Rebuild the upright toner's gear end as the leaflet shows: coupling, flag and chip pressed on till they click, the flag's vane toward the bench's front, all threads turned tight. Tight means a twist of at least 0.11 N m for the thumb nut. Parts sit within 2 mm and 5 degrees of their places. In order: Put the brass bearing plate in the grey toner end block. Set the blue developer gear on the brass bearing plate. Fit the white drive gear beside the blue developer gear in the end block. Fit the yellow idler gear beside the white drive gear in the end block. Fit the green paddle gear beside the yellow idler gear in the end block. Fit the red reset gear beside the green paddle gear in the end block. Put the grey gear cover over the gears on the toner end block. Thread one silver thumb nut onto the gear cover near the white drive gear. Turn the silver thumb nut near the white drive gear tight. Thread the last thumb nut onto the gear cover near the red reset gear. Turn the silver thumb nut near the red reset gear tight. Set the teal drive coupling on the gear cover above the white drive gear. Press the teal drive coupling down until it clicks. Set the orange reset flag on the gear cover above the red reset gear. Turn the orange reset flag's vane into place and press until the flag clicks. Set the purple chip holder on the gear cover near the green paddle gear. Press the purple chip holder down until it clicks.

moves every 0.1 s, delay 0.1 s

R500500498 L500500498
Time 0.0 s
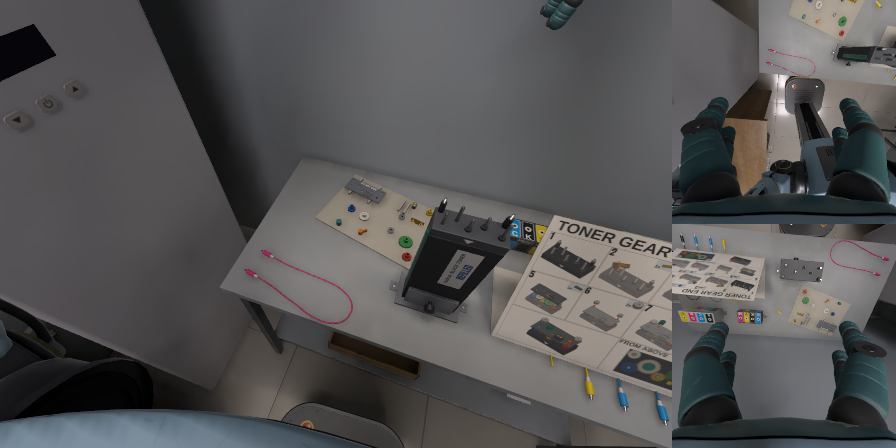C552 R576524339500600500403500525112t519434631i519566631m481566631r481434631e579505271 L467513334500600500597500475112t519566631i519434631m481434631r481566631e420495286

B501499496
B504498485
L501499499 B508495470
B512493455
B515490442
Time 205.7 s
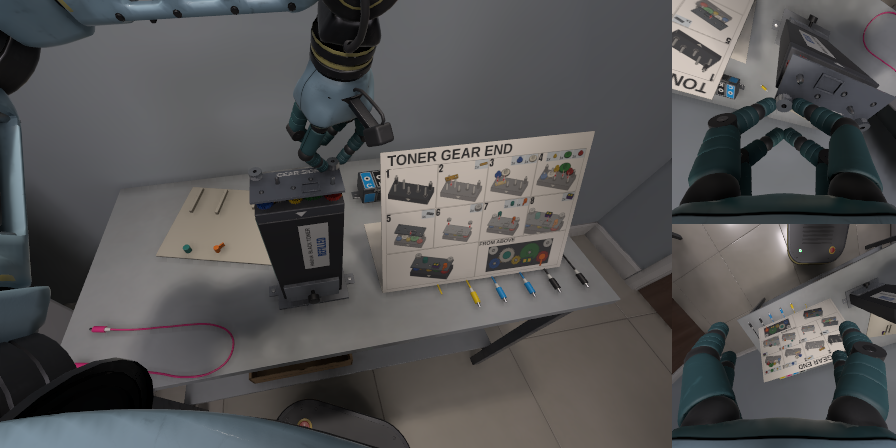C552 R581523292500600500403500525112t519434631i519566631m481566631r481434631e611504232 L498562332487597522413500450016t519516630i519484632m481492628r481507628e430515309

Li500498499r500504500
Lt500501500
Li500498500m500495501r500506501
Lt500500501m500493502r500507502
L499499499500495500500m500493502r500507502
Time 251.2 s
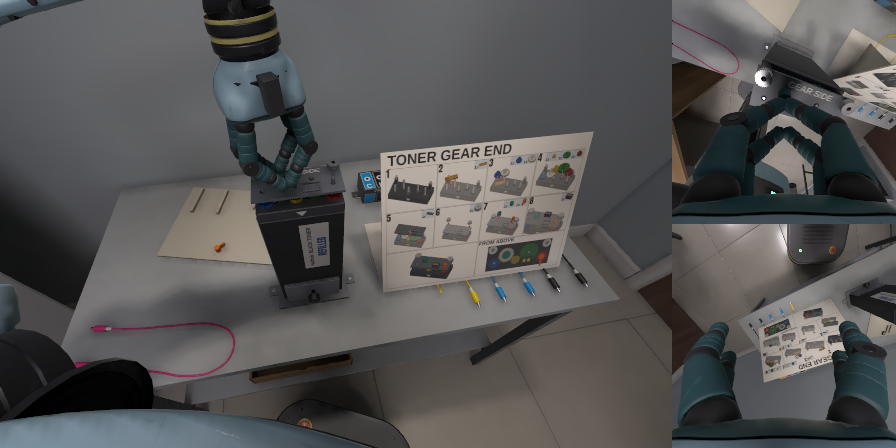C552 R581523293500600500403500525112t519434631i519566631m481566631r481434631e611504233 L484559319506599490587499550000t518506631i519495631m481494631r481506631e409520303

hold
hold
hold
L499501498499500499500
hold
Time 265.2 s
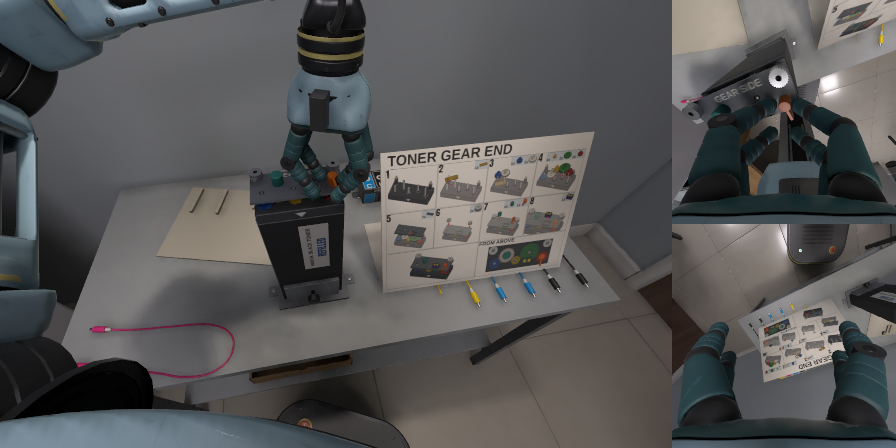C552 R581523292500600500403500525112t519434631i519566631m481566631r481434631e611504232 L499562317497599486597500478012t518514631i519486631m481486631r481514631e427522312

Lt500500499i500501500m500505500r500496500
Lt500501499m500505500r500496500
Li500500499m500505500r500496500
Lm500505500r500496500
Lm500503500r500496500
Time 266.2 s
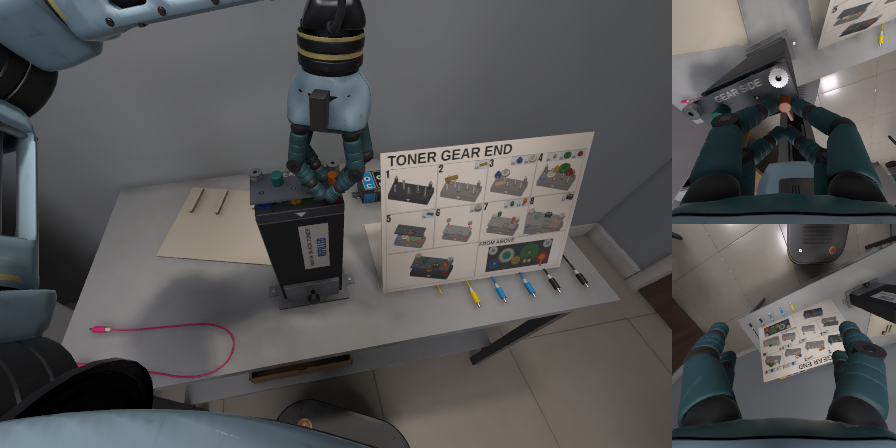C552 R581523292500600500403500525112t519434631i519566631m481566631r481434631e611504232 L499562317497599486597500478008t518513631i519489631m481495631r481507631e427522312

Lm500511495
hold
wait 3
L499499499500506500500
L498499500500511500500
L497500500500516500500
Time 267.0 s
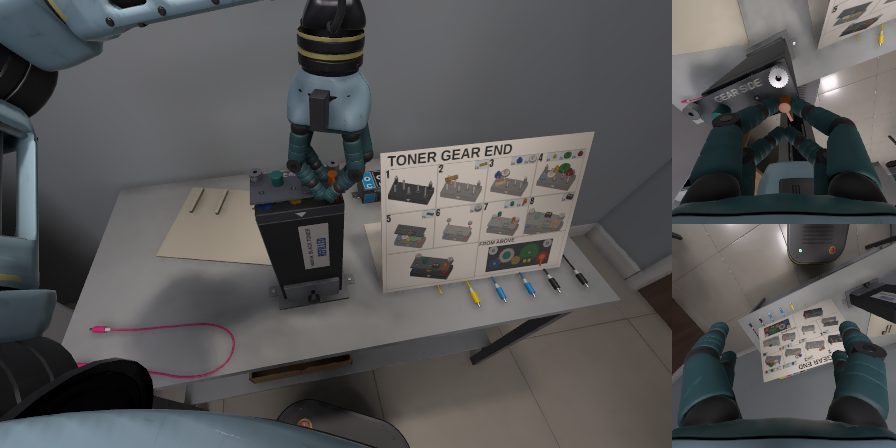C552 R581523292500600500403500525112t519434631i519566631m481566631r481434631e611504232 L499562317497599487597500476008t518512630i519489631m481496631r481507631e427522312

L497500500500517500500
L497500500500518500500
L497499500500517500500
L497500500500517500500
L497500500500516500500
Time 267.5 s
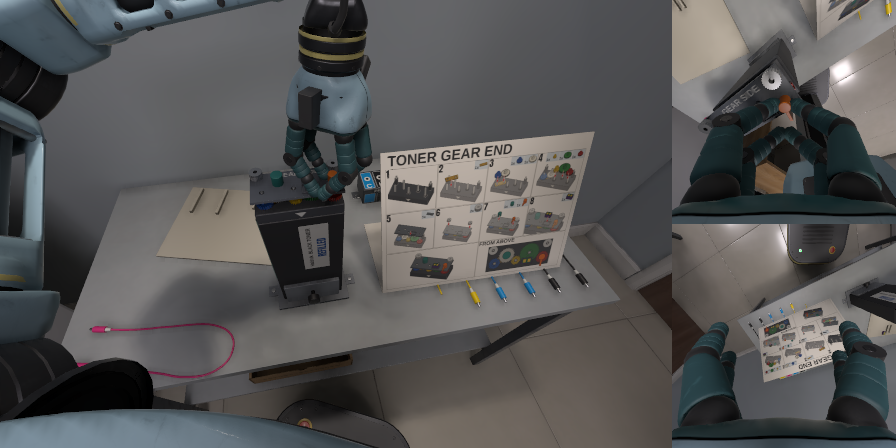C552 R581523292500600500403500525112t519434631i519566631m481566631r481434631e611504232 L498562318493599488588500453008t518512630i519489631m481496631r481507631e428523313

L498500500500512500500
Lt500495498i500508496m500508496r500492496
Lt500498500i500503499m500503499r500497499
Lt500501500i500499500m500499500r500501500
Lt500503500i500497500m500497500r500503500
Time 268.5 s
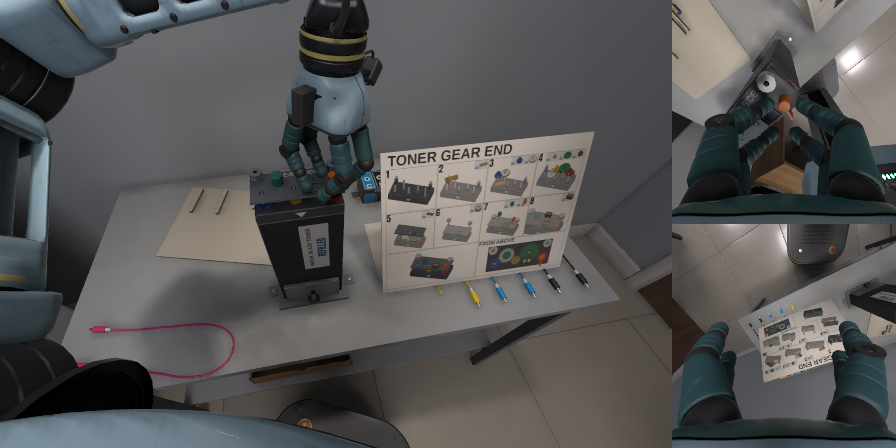C552 R581523292500600500403500525112t519434631i519566631m481566631r481434631e611504232 L497562318491599489580500440022t518520631i519482631m481485631r481515631e428524313

L499497499
L499494499e500494497
L499491499e500491496
L499489499e501489495
L499490499e502490496
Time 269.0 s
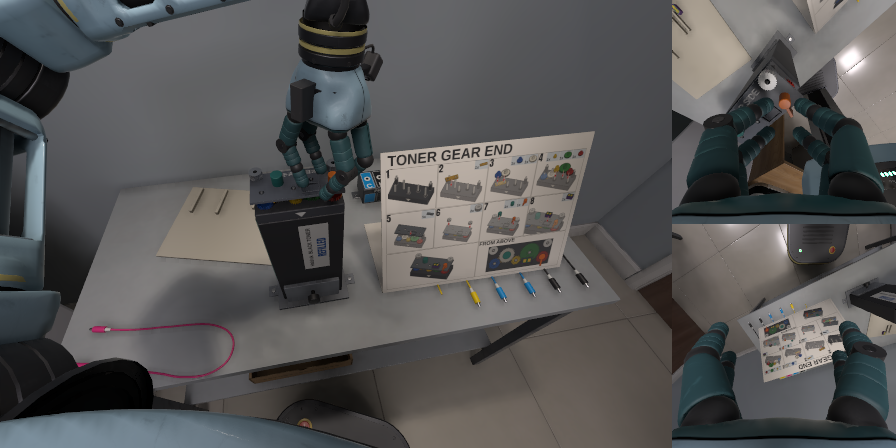C552 R581523292500600500403500525112t519434631i519566631m481566631r481434631e611504232 L497560318492599489580500440021t518518631i519482631m481482631r481518631e428521312

L499492499e501491496
Le500493497
hold
hold
L499499499
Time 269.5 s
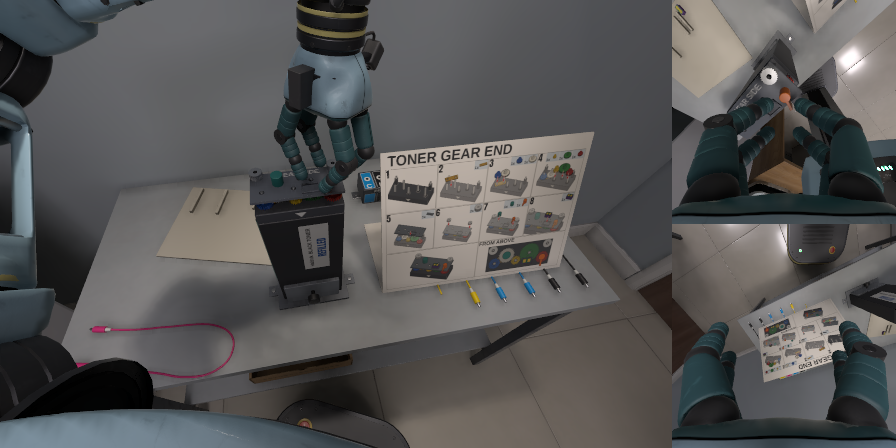C552 R581523292500600500403500525112t519434631i519566631m481566631r481434631e611504232 L497558318492599489580500440021t518518631i519482631m481482631r481518631e428519311

hold
hold
L499504499
L499509499
L499512499
L499512499
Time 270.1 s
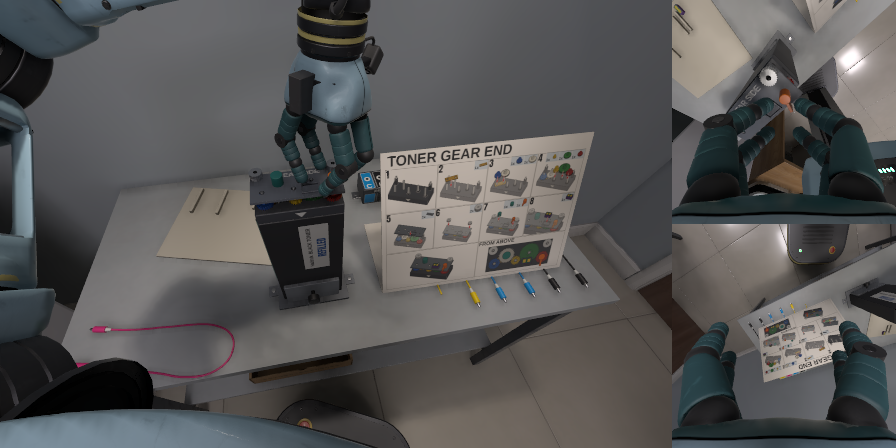C552 R581523292500600500403500525112t519434631i519566631m481566631r481434631e611504232 L497560318491599489580500440021t518518631i519482631m481482631r481518631e428519311

L499508499
hold
hold
Lt500496500i500505500m500505500r500495500
hold
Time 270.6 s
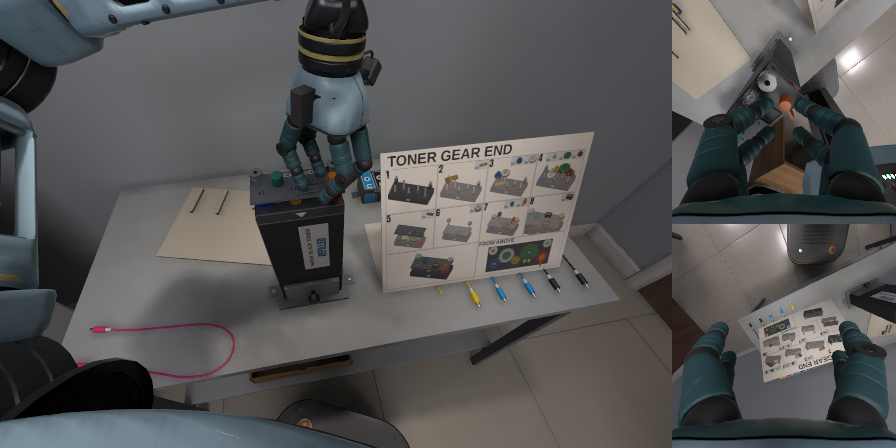C552 R581523292500600500403500525112t519434631i519566631m481566631r481434631e611504232 L497562318491599489580500440020t518518631i519482631m481482631r481518631e427520312

Lt500496500i500505500m500505500r500495500
Lt500496500i500505500m500505500r500495500
Lt500496500i500505500m500505500r500495500
Lt500501500i500502500m500505500r500495500
Li500500499m500505500r500495500
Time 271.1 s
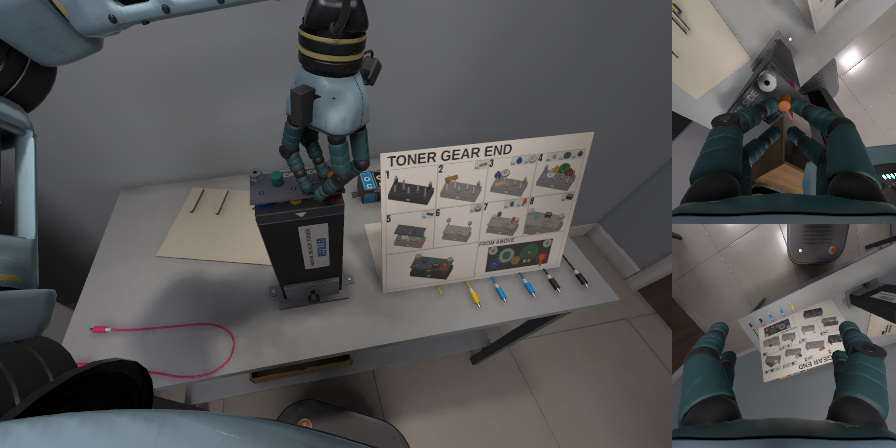C552 R581523292500600500403500525112t519434631i519566631m481566631r481434631e611504232 L497562318492599489580500440010t518514631i519487632m481490631r481510631e427520312

Li500500499m500505500r500495500
Lt500497499i500504499m500502499r500498499
Lt500494498i500509497m500506497r500494497
Lt500491497i500513495m500510494r500490494
hold
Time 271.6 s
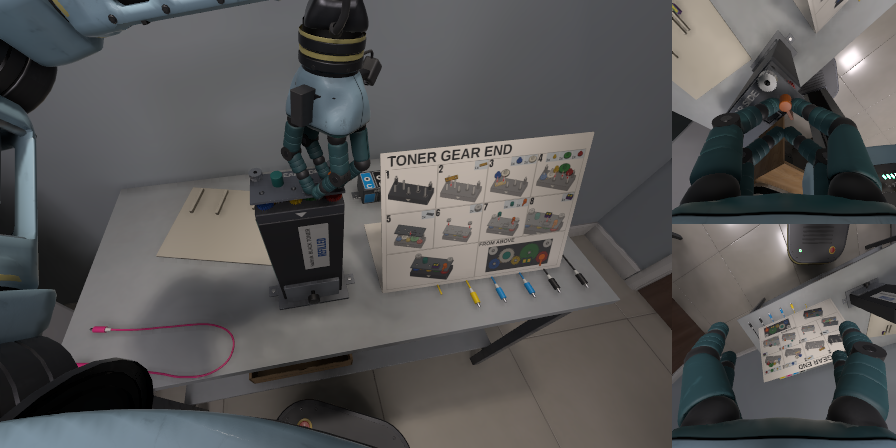C552 R581523292500600500403500525112t519434631i519566631m481566631r481434631e611504232 L497562318492599489580500440008t518513631i519489631m481494630r481506630e427520312

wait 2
Li500512495
L500499499500501500500
L499499500500506500500
L498499500500511500500
L498500500500511500500
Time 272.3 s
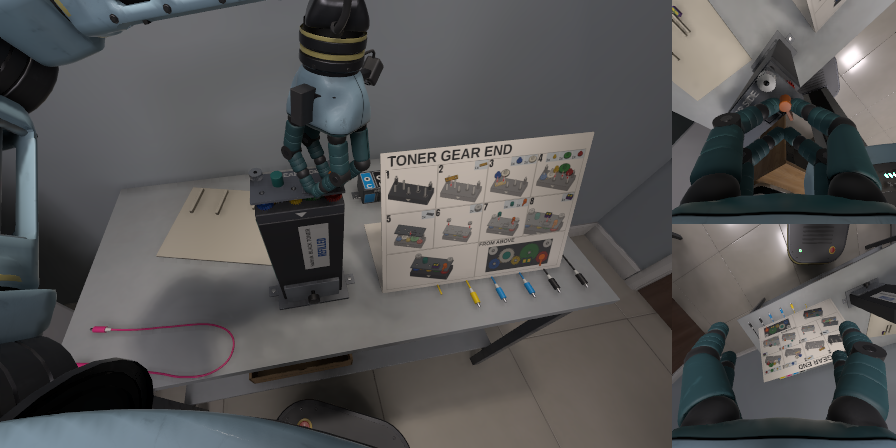C552 R581523292500600500403500525112t519434631i519566631m481566631r481434631e611504232 L497562318491599489577500436007t518513631i519489631m481494630r481506630e428521312

Lt500495498i500509496m500507497r500494497
Lt500498499i500503499m500502499r500498499
Lt500501500i500499500m500499500r500501500
Lt500503500i500497500m500497500r500503500
Lt500505500i500495500m500495500r500505500
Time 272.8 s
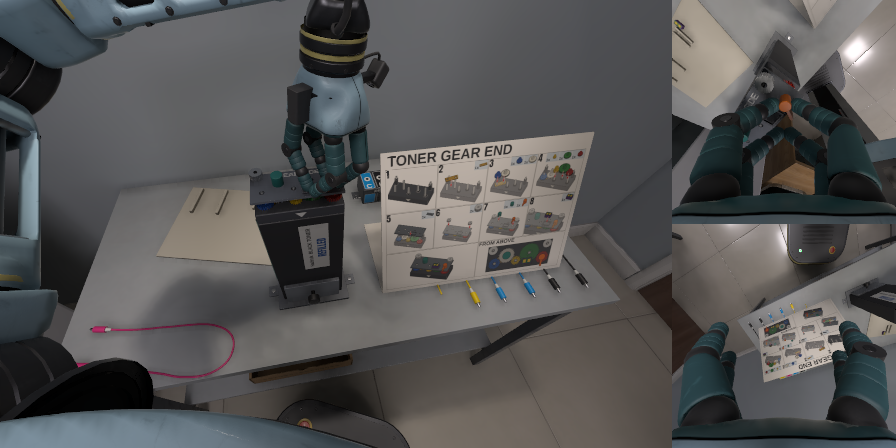C552 R581523292500600500403500525112t519434631i519566631m481566631r481434631e611504232 L497562318490599490573500431011t518515631i519487631m481493630r481508630e428521312

Lt500507500i500493499m500490500r500509500
Lt500503500i500495500m500491501r500509501
Lm500493501
L499499499
L499497499t500499500
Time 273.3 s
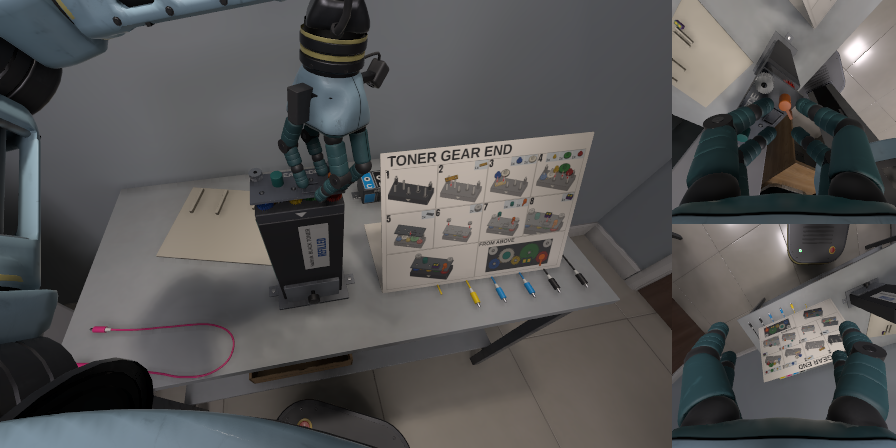C552 R581523292500600500403500525112t519434631i519566631m481566631r481434631e611504232 L497562318490599490573500431022t518519631i519482631m481483631r481517631e428521312

L499494499
L499491499r500501500
L499490499
L499491499
L500493499
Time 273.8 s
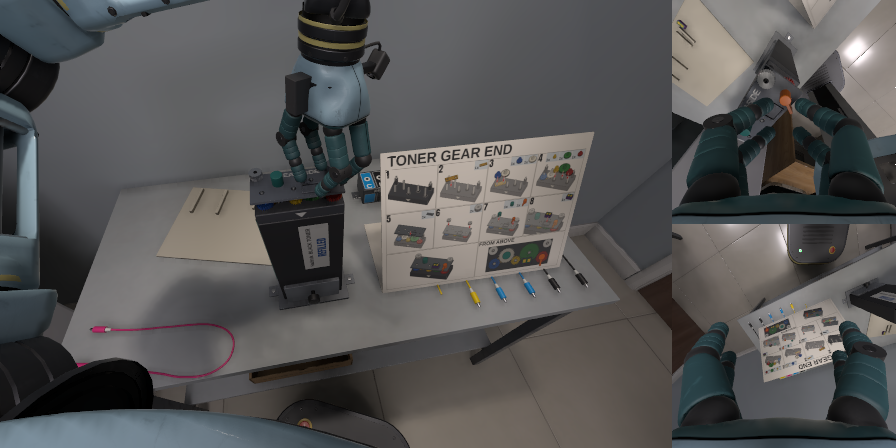C552 R581523292500600500403500525112t519434631i519566631m481566631r481434631e611504232 L497559318490599490573500431021t518519631i519482631m481482631r481518631e428520312

L500495499
hold
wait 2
Lt500496500i500505500m500505500r500495500
hold
Lt500496500m500505500
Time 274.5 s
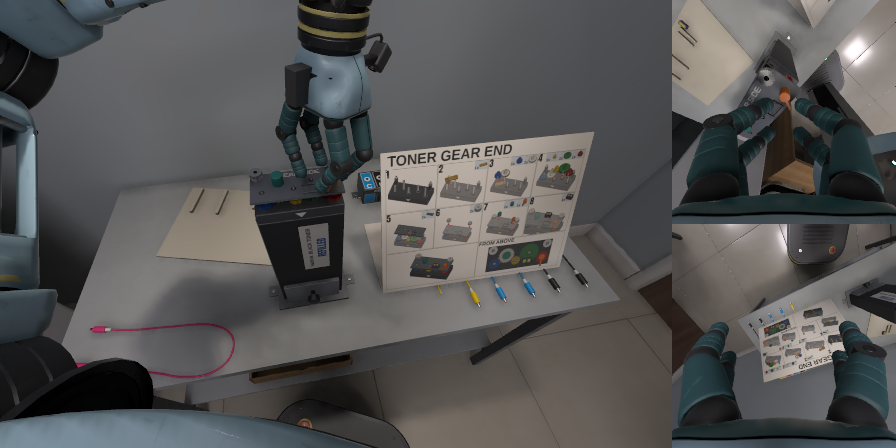C552 R581523292500600500403500525112t519434631i519566631m481566631r481434631e611504232 L497558318490599490573500431017t518517631i519483631m481484631r481516631e429519312

Lt500496500i500505500m500505500r500495500
Lt500496500i500505500m500505500r500495500
Lt500496500i500505500m500505500r500495500
Lt500496500i500505500m500505500r500495500
Lt500496500i500505500m500505500r500495500
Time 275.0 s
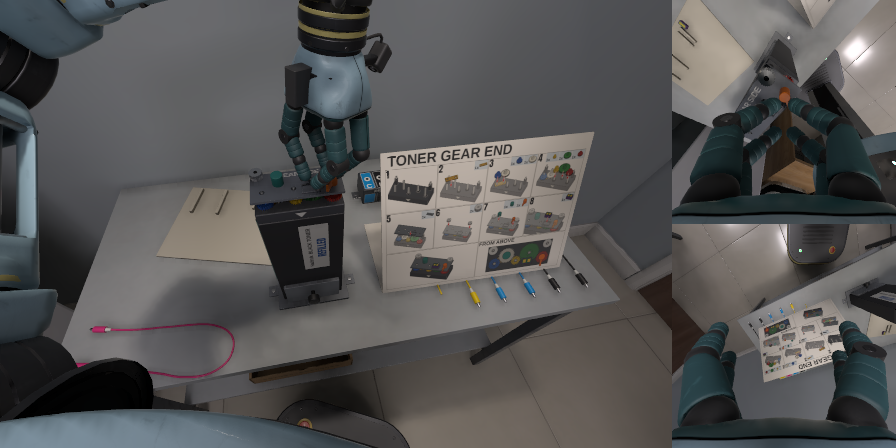C552 R581523292500600500403500525112t519434631i519566631m481566631r481434631e611504232 L497558318490599490573500431004t518511631i519490631m481491631r481510631e429519312

Lt500496500i500505500m500504500r500495500
Lt500496500
Lt500499500i500503499m500504499r500497499
L499501499t500497499i500506497m500508497r500493497
L500502499t500497498i500507497
L500503499
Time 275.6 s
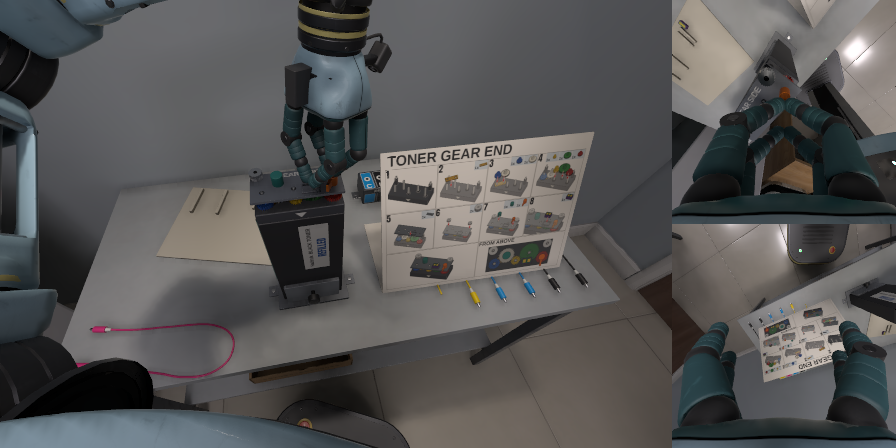C552 R581523292500600500403500525112t519434631i519566631m481566631r481434631e611504232 L497558318490599490573500431000t518507631i519494631m481494632r481507632e429520312

L500503499
L499504499
L499504499
L499504499i500505498r500494497
L499504499t500495498i500507497m500509496r500491496
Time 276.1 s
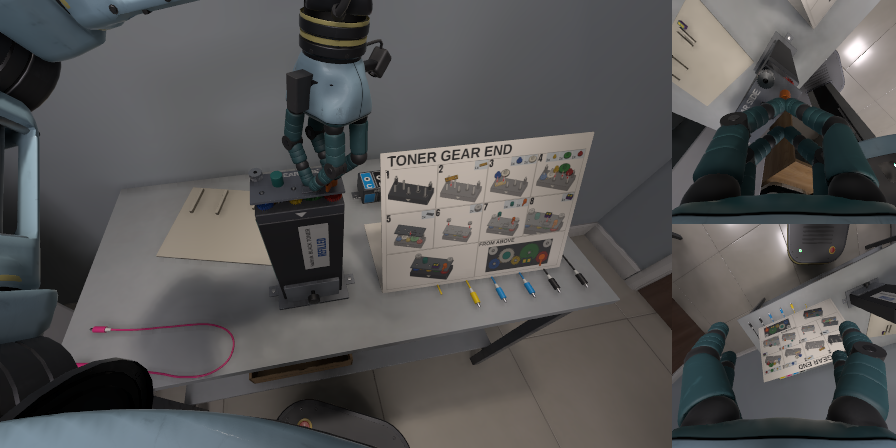C552 R581523292500600500403500525112t519434631i519566631m481566631r481434631e611504232 L497559319490599490573500431000t518507631i519495631m481494632r481507632e429520312

L500505499t500493497i500511495m500513494r500488494
L500506499500500500500t500492497i500512495r500487494
L500508499
L499509499
L500509499
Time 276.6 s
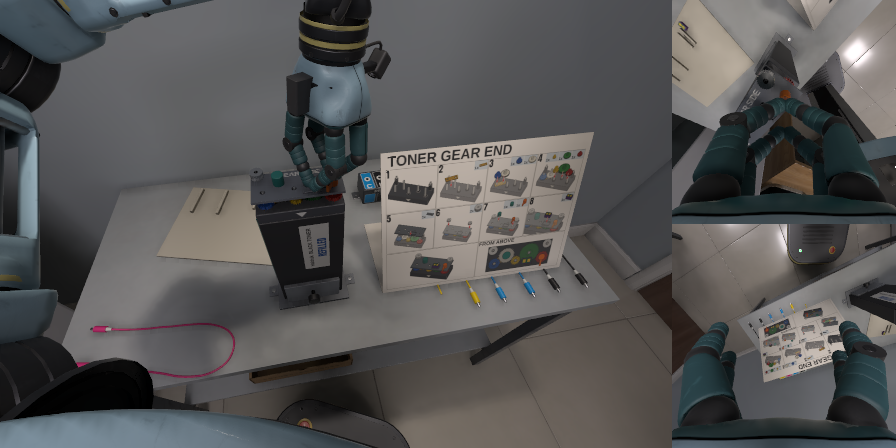C552 R581523292500600500403500525112t519434631i519566631m481566631r481434631e611504232 L497560319491599491573500432000t518507631i519495631m481495632r481506631e428520312

L500500500500500500500
L500500499
hold
hold
hold
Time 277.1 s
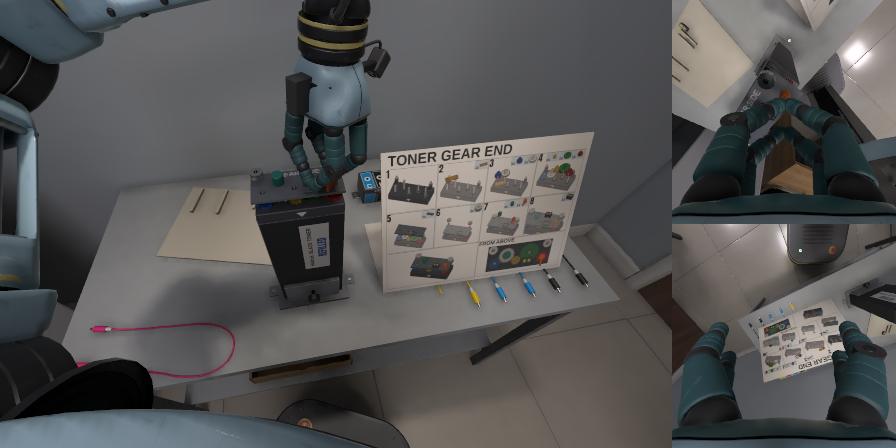C552 R581523292500600500403500525112t519434631i519566631m481566631r481434631e611504232 L497560319491599491573500432000t518507631i519495631m481495632r481506631e428520312

hold
L500501499499500501500
L500500499i500512494
L500498499
L499495498
L499492498
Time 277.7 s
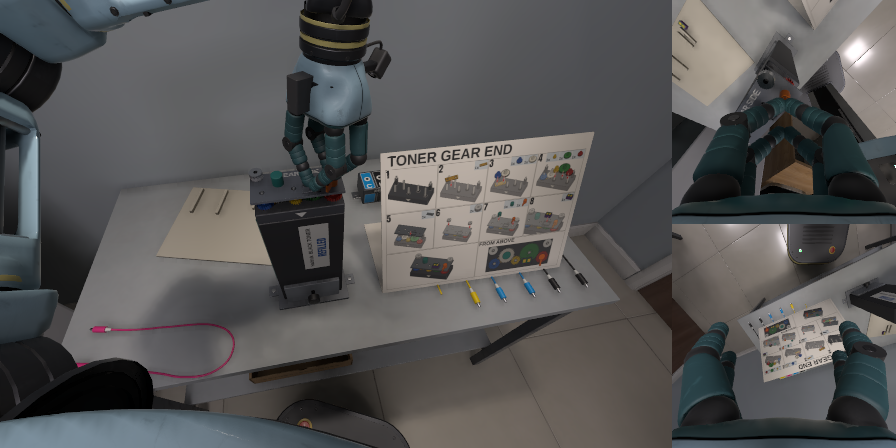C552 R581523292500600500403500525112t519434631i519566631m481566631r481434631e611504232 L497559318490599490573501432000t518507631i519495631m481495632r481506631e429520312

L499491498e500492496
L499494499
hold
hold
hold
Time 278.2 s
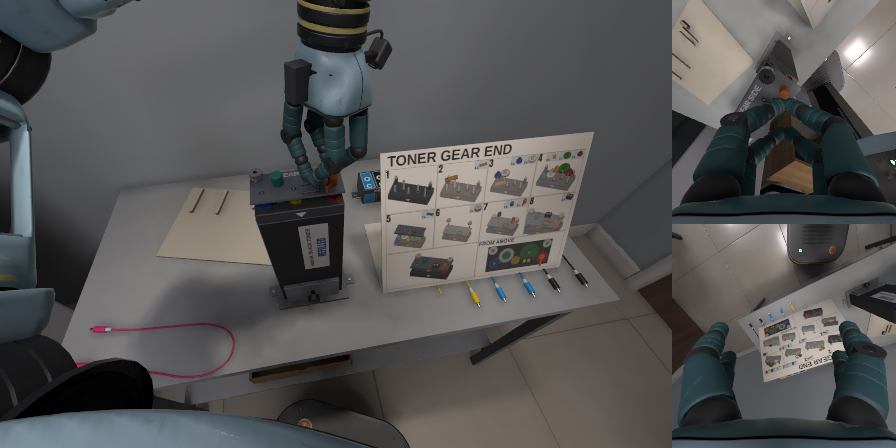C552 R581523292500600500403500525112t519434631i519566631m481566631r481434631e611504232 L497557318490599490573500432000t518506631i519495631m481495632r481506631e429518311

hold
Lt500498498i500506497m500507496r500493496
Lt500507500i500494499m500495499r500505499
Lt500512500i500486500m500487499r500512499
Lt500511501m500487500r500512500
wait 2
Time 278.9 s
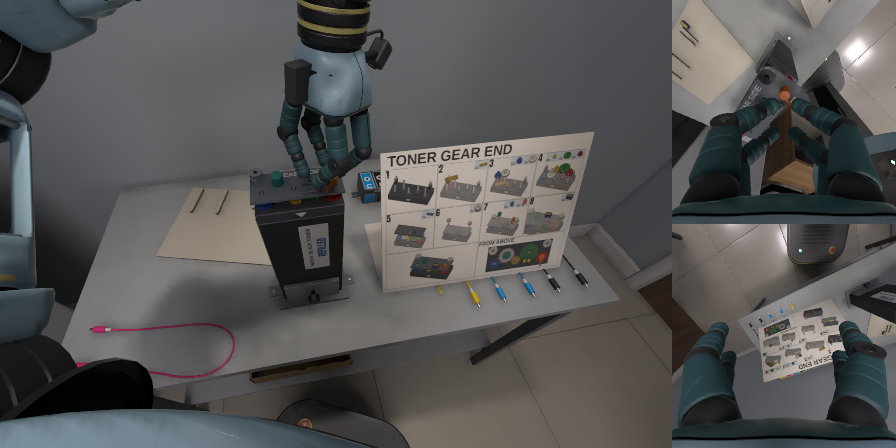C552 R581523292500600500403500525112t519434631i519566631m481566631r481434631e611504232 L497557318490599490573501432016t518517631i519485631m481486631r481515631e429518311

hold
L500500499499500501500t500499500
L501505500492500507500e515495501
L502511501486500513500e527492502
L501514501487500512500r500499500e525492501
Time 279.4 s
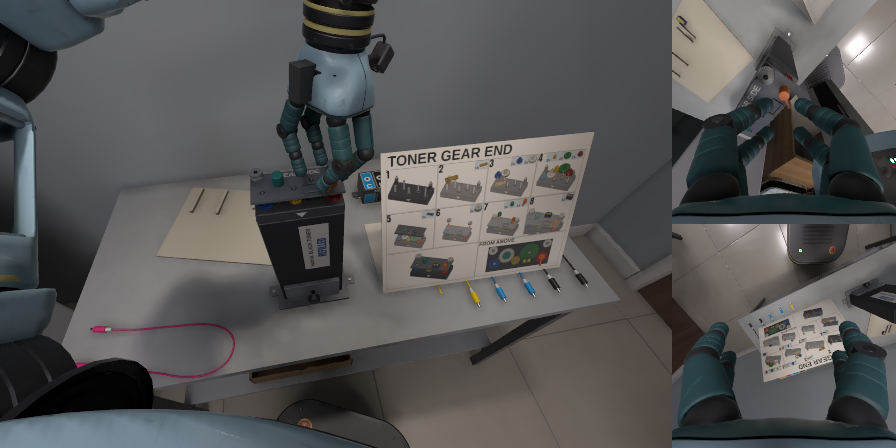C552 R581523292500600500403500525112t519434631i519566631m481566631r481434631e611504232 L497559318483597483573500432021t518518631i519481631m481481631r481519631e433517311

L501514501t500495500i500505500m500505500r500495500e514495500
L499509499498500502500
Lt500495500i500505500m500505500r500495500
Lt500495500i500505500m500506500r500495500
Lt500495500i500505500m500505500r500495500
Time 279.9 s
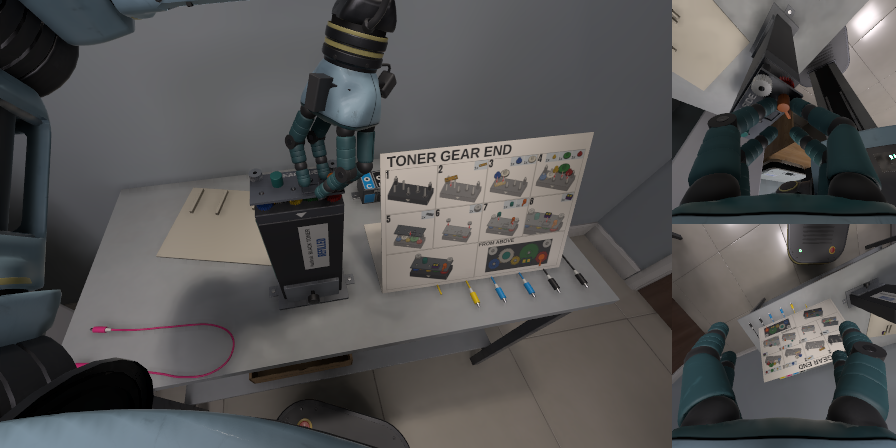C552 R581523292500600500403500525112t519434631i519566631m481566631r481434631e611504232 L497562319478595476573500432011t518513631i519486631m481486631r481514631e436515311

Lt501500500i500499500m500506500r500495500
Lm500506500r500495500
Lm500506500r500495500
Lr500495500
Lt500488495i500518493m500516491r500485492
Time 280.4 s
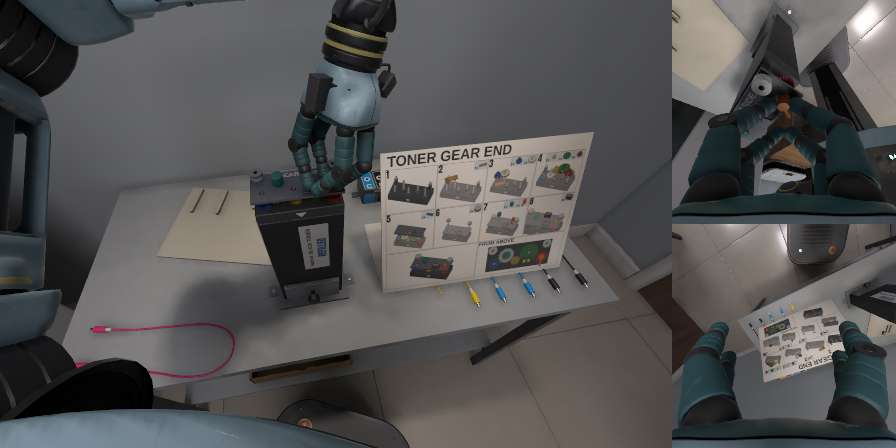C552 R581523292500600500403500525112t519434631i519566631m481566631r481434631e611504232 L497562319478595476573500432011t519512631i519485631m481494632r481507632e436515311

Lt500477488i500533481m500531478r500470479
Lt500470481i500542468m500540464r500461465
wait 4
L499498500
L499496500
hold
hold
hold
L499495500
L499494500
hold
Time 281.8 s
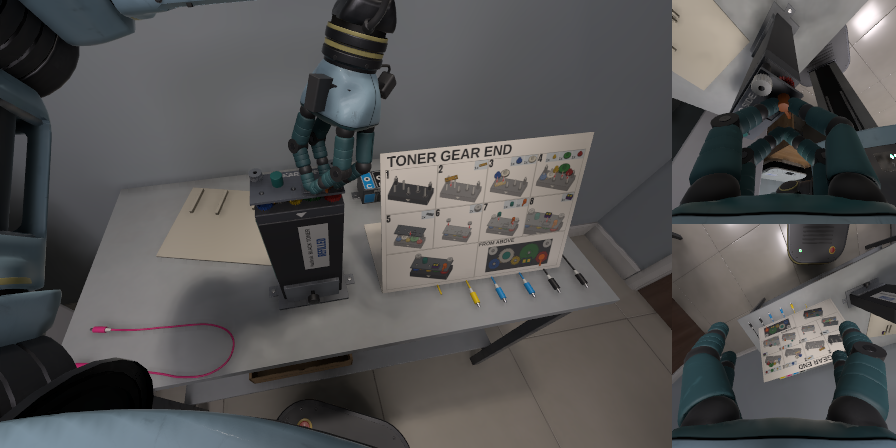C552 R581523292500600500403500525112t519434631i519566631m481566631r481434631e611504231 L497562318477594476573500431005t519510630i519489630m481496630r481505630e436516311

hold
L499494500
L499493500
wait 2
Lt499473484i500538472m500536469r500464471
Lt499476486i500535475m500533473r500467474
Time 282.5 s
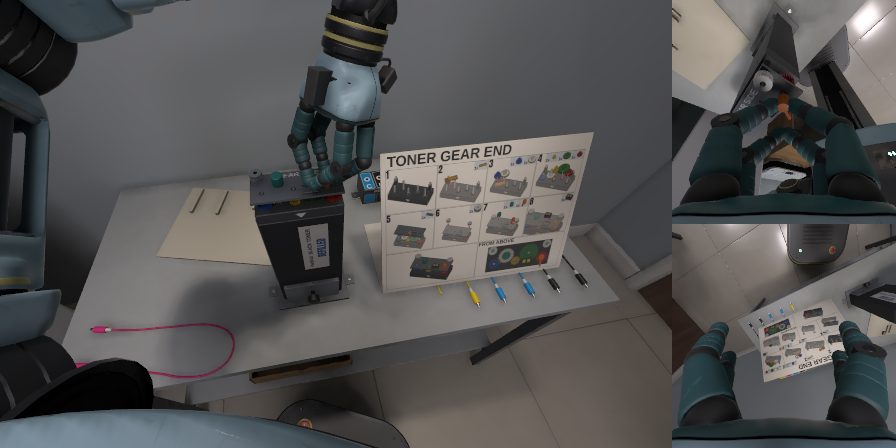C552 R581523292500600500403500525112t519434631i519566631m481566631r481434631e611504232 L497561319477594476573500432005t519510630i519489630m481496630r481505630e436515311

Lt500481490i500528483m500527481r500474482
Lt500487494i500521489m500520488r500481489
L499500499
Lt500490496i500517492m500515491r500485492
Lt500492497i500514494m500512493r500488494
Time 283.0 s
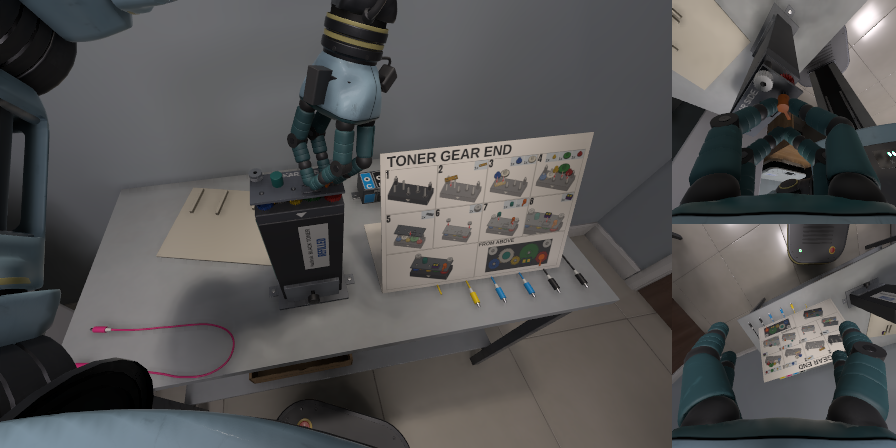C552 R581523292500600500403500525112t519434631i519566631m481566631r481434631e611504232 L497560319478595476573500432006t518510630i519488630m481495631r481506630e436515311

L499501499t500493498i500511496m500510495r500491496
L499502499t500494498i499509497m500509496r500493497
L499503499i499508497m500507497r500494497
L499503499t500495498i499508497r500494497
L499503499i499507497m500506497r500495497
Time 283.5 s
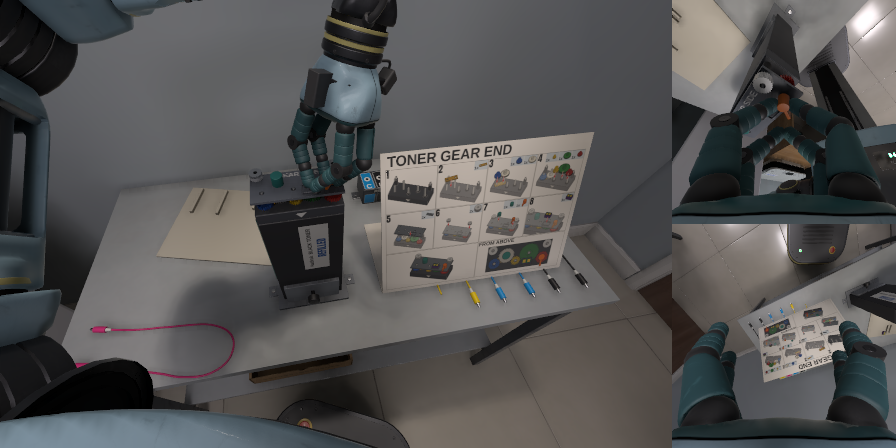C552 R581523292500600500403500525112t519434631i519566631m481566631r481434631e611504232 L497561319478595476573500432008t518511631i519487631m481494631r481506631e436515311

L499502499i499507498r500495498
L499502499t500496499i499506498m500505498
Li499506498r500496498
Li499506498
Li499507498r500495498
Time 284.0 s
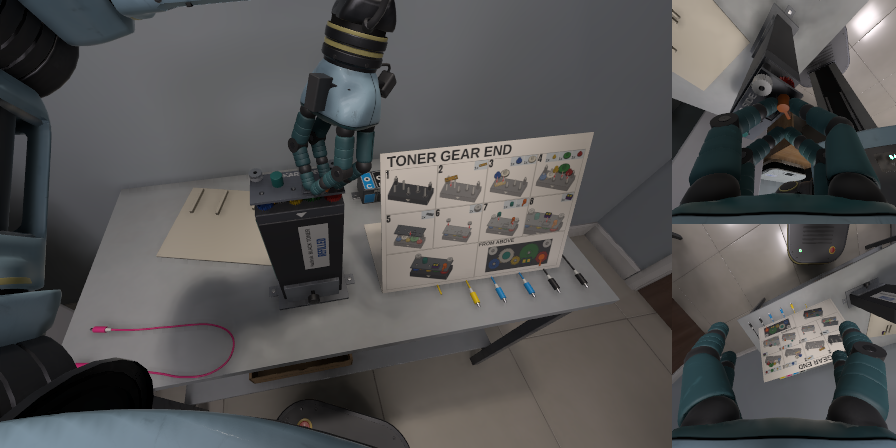C552 R581523292500600500403500525112t519434631i519566631m481566631r481434631e611504232 L497562319478595476573500432008t518511631i519487631m481494631r481507630e436516311

Lt501495498i499508497m500506497r500494497
Lt501494498i499509497m500507497r500493497
Li499510496m500508496r500492496
Lt500493497i498511495m500509495r500491496
L499500500t500492497i498512495m500510495r500490496
Li498512495
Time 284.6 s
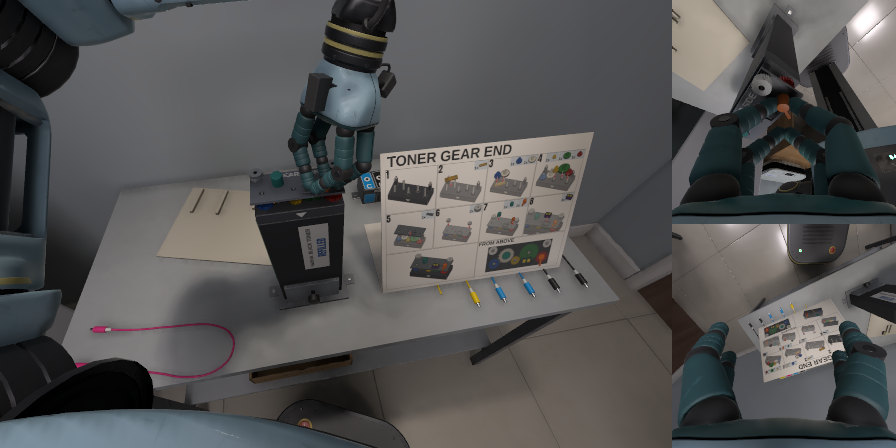C552 R581523292500600500403500525112t519434631i519566631m481566631r481434631e611504232 L497562319478595476573500432007t519511631i519487631m481495630r481507630e436516311

L499499499500496500500i498511496
L500499499500490500500i498511496
L501500498500484500500t500494497i498510496m500508496r500492496
L501500498500481500500t500496499i498506498m500505498r500495498
L501500498500480500500t500495498i498508497m500506497r500494497
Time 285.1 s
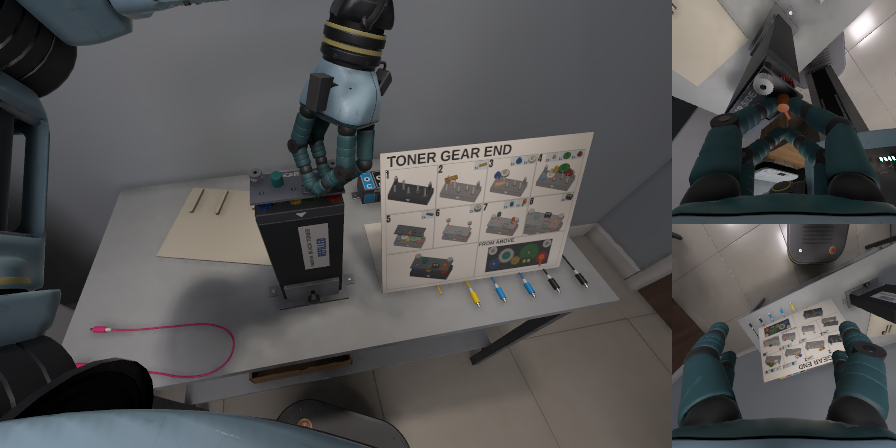C552 R581523292500600500403500525112t519434631i519566631m481566631r481434631e611504232 L498562318480595474579500439007t519511631i519487631m481495630r481506630e435516311

L501500498500480500500t500497499i498505498m500504499r500496499
L501500498500480500500i498505498e494497497
L501500499500480500500i498505498
L501499499500481500500i498506498r500496498
L501500499500481500500i498506498
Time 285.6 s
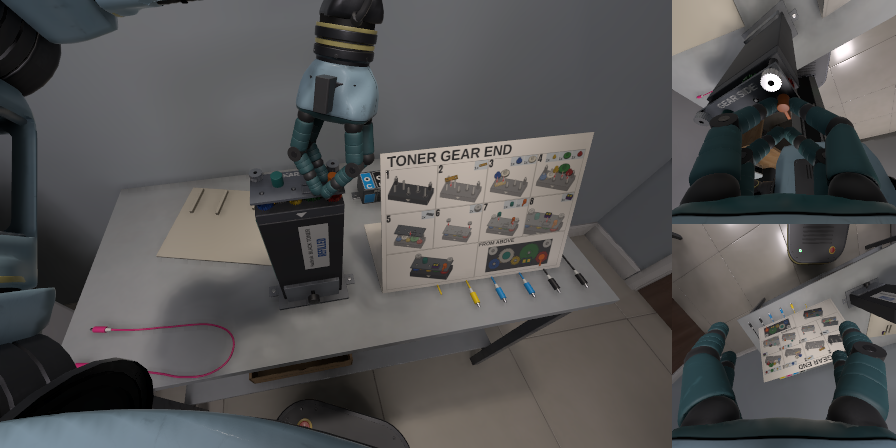C552 R581523292500600500403500525112t519434631i519566631m481566631r481434631e611504232 L499562318489595469595500468008t519511631i519487631m481494631r481507631e432515310

L501500499500484500500i498506498
L500500499i498505498
Lt500498499i499503499m500502499r500498499
Lt500501500i500501500m500499500r500500501
Lt500502500i500498500m500498500r500502500
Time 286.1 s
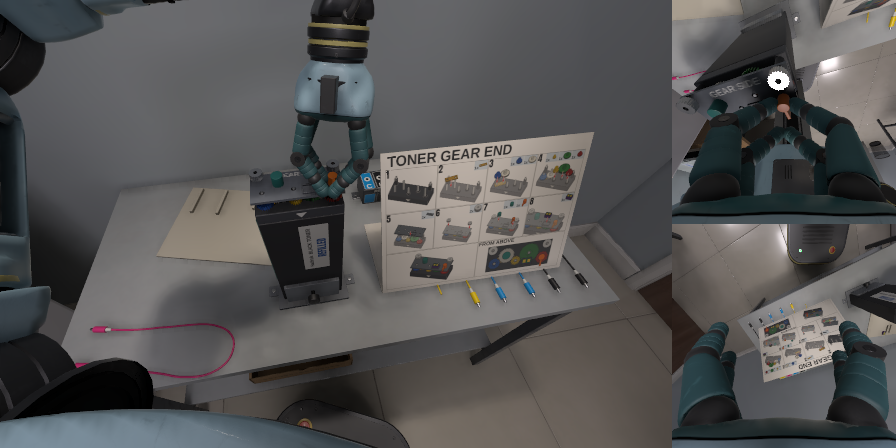C552 R581523292500600500403500525112t519434631i519566631m481566631r481434631e611504232 L500562318494594468599500484009t519511631i519487631m481494631r481507631e431515310

Lt500504500i500496500m500496500r500504500
Lt500507500i500492500m500489500r500510500
Lt500507500i500494500
Lt500503500r500507500
Li500495501
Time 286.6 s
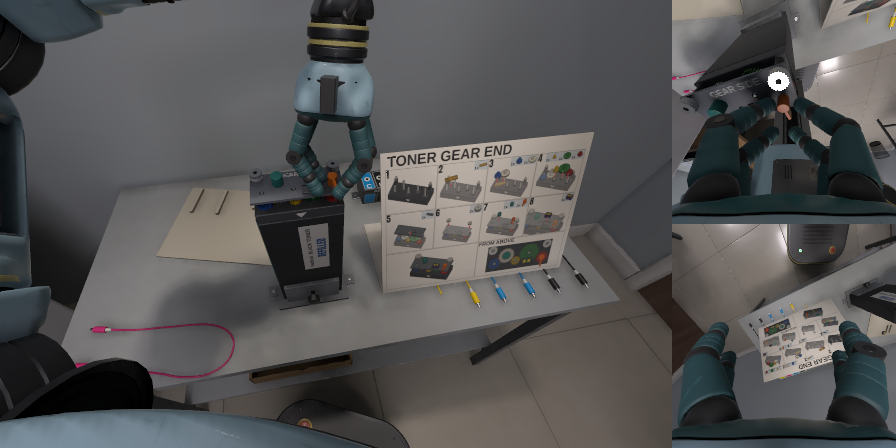C552 R581523292500600500403500525112t519434631i519566631m481566631r481434631e611504231 L500562318494594468599500484020t519519631i519483630m481484631r481516631e431515310

L498498499i500494501
L498495499
L499492499501499499500i500493501
L499490499503499499500i500500501
L499489499505500499500i500503500
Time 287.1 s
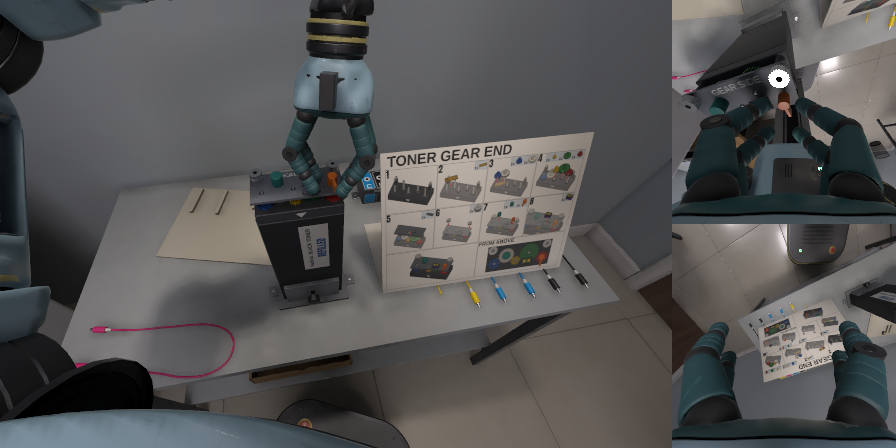C552 R581523292500600500403500525112t519434631i519566631m481566631r481434631e611504231 L500560318495595468599500484026t519519631i519477631m481482631r481518631e430514309

L499491499506500499500
L499493499505500499500
hold
Li500501500
hold
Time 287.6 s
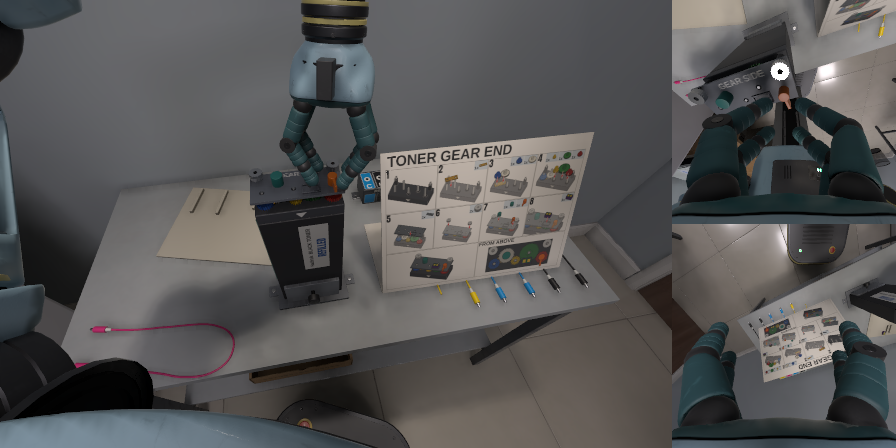C552 R581523292500600500403500525112t519434631i519566631m481566631r481434631e611504232 L500557318496597474599500485022t519519631i519481631m481482631r481518631e429512308

hold
L499504498
L499508498
L499512498
L499512499
L499508499e500500500
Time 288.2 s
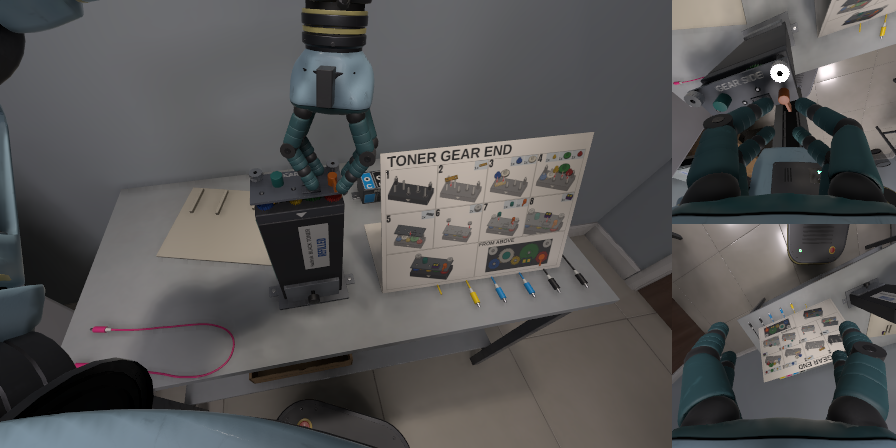C552 R581523292500600500403500525112t519434631i519566631m481566631r481434631e611504232 L500560317496597474599500484022t519519631i519481631m481482631r481518631e429513308

hold
L499500498
Lt500495500i500505500m500506500r500495500
hold
Lt500495500i500505500m500506500r500495500
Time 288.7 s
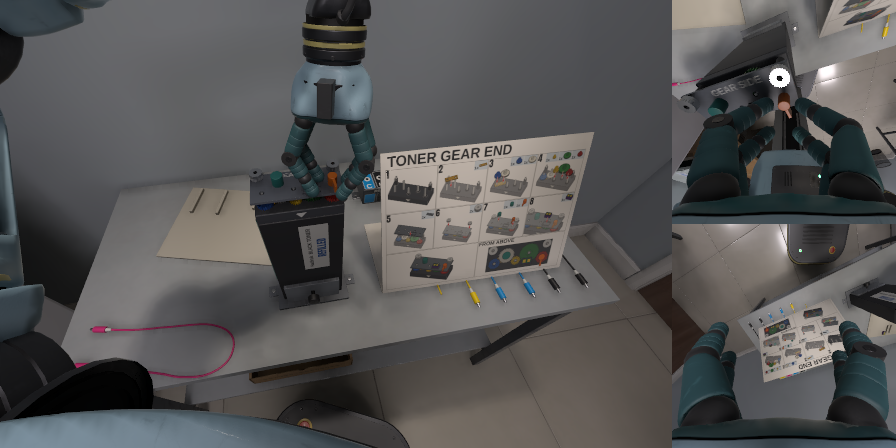C552 R581523292500600500403500525112t519434631i519566631m481566631r481434631e611504232 L500562317496597474599500484020t519518631i519482631m481483631r481517631e429513308

Lt500495500i500505500m500506500r500495500
Lt500495500i500505500m500506500r500495500
Lt499500500i500501500m500506500r500495500
Lt500501500m500506500r500495500
Li500500499r500495500
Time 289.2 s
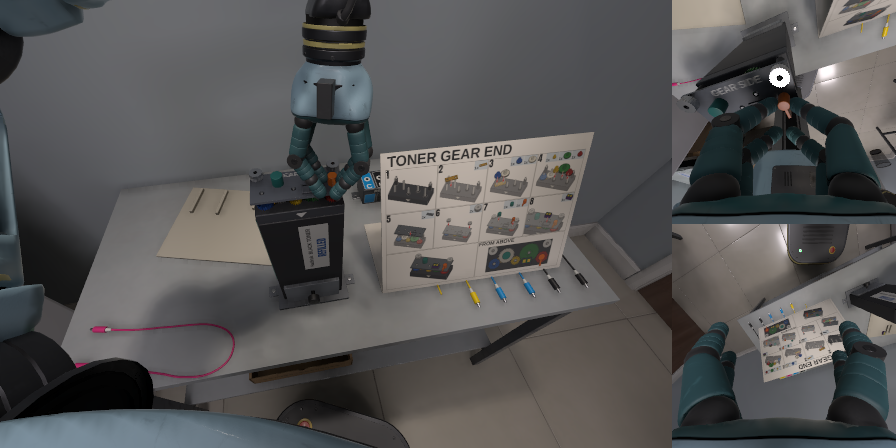C552 R581523292500600500403500525112t519434631i519566631m481566631r481434631e611504232 L499562317496597474599500484011t518513632i519487632m481493631r481509631e429513308

Lt500497499i500504499m500503499r500498499
Lt500493498i500509497m500507496r500494497
Lt500490496i500514495m500512493r500489494
Lm500511494
hold
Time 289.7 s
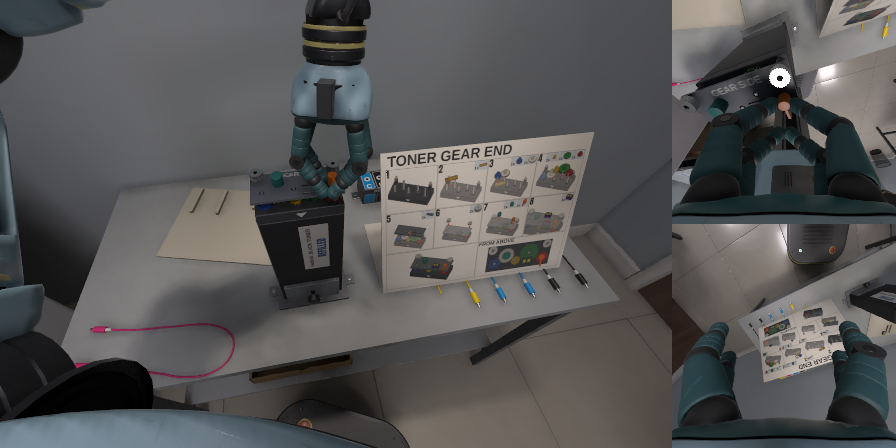C552 R581523292500600500403500525112t519434631i519566631m481566631r481434631e611504232 L499562317496597474599500484008t519512631i519488631m481495631r481507631e429513308

hold
hold
L499499500500501500500
L499499500500503500500
L499499500500505500500
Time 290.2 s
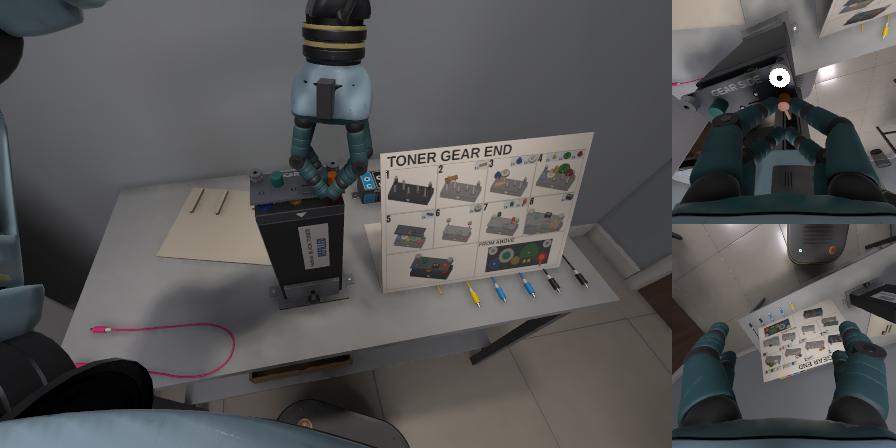C552 R581523292500600500403500525112t519434631i519566631m481566631r481434631e611504232 L499562317496597474599500484007t519511631i519488631m481495631r481507631e429513308

L499500499
L499500499500503500500t500494498i500510496m500508496r500492496
Lt500498499i500503499m500503499r500497499
Lt500501500i500499500m500499500r500501500
Lt500503500i500497500m500497500r500503500
